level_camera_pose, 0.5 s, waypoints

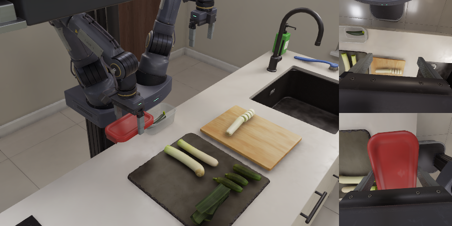R -108 663 882, 6 100 0, -75 4 66, 97. L 147 484 1223, 0 100 0, 66 0 75, 110. Camera 784, 2 57 82, 100 -4 0
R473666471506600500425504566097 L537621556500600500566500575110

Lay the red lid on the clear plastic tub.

R494661510515599502424510564089
